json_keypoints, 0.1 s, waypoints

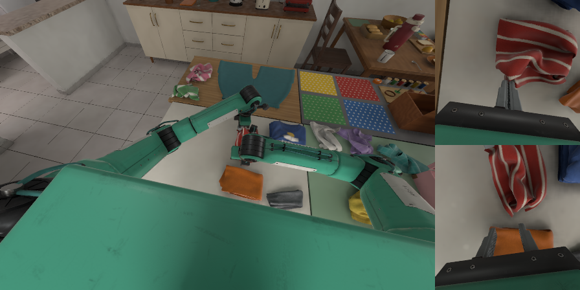R 434 -31 915, 31 6 -95, 11 -99 -3, 44. L 616 -2 905, 7 7 -100, -97 -21 -8, 2. Base. Head 12 58. Camera 123 13 1501, 51 11 -85, 21 -98 0
{"right": {"points": [397.4, -38.4, 1028.9, 430.4, 0.8, 915.8, 437.7, -62.7, 914.0]}, "left": {"points": [607.6, -10.3, 1024.1, 605.1, -4.2, 903.8, 626.1, 0.3, 905.5]}, "base": [0.0, 0.0, 0.000], "head": [0.208, 1.013]}

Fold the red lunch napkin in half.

{"right": {"points": [394.4, -40.4, 1037.3, 428.2, 4.3, 926.5, 440.0, -58.4, 923.1]}, "left": {"points": [606.3, 3.6, 1061.2, 605.5, 11.8, 941.0, 624.9, 15.9, 942.8]}, "base": [0.4, 0.6, 0.000], "head": [0.204, 1.013]}
